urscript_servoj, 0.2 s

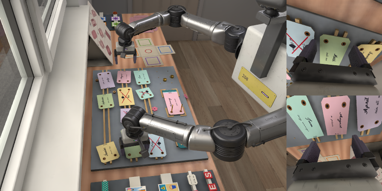R joints 78 75 -80 91 -93 89 -59, 488 -528 114, 0 0 -100, 97 -25 0, 88. L joints 85 4 -99 56 91 -80 -47, 633 -8 46, 0 0 -100, 99 -17 0, 88. Torso joints 297. Base. Camera 862 577 894, -30 -68 -66, -92 38 3
servoj([1.3680, 1.3055, -1.3939, 1.5884, -1.6248, 1.5553, -1.0352]) # right
rq_move(16) # right
servoj([1.4851, 0.0635, -1.7284, 0.9775, 1.5880, -1.3892, -0.8197]) # left
rq_move(15) # left
set_torso([0.297])
set_base([0.000, 0.000, 0.0000])

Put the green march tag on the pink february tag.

servoj([1.4669, 0.0612, -1.7281, 0.9659, 1.5807, -1.3780, -0.8194]) # left
rq_move(33) # left
set_base([0.000, 0.000, -0.0001])
